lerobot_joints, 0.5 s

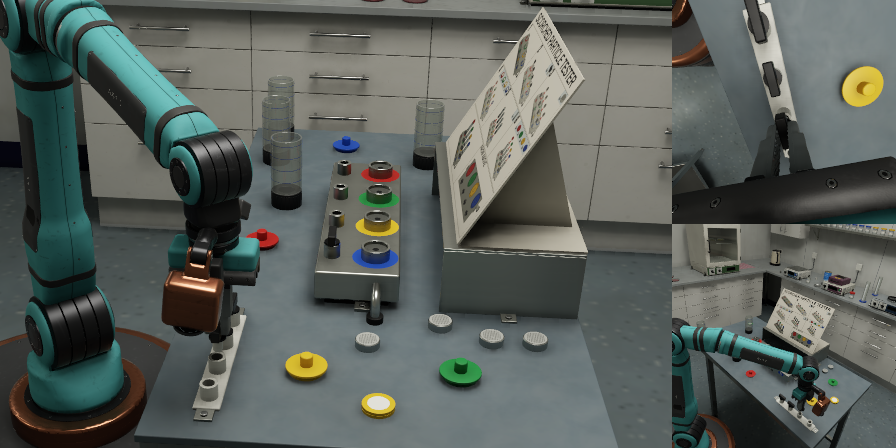R joints 17 -3 107 0 76 41, 593 -167 77, 0 0 -100, 85 52 0, 11. Base. Camera 1331 -956 753, -51 74 -44, 81 58 2
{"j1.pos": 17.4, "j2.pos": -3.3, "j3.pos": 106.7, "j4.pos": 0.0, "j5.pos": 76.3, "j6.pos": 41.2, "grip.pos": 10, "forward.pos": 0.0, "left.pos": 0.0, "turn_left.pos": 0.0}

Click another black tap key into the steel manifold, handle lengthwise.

{"j1.pos": 7.3, "j2.pos": -7.6, "j3.pos": 104.8, "j4.pos": 0.0, "j5.pos": 82.7, "j6.pos": 51.3, "grip.pos": 0, "forward.pos": 0.0, "left.pos": 0.0, "turn_left.pos": 0.0}
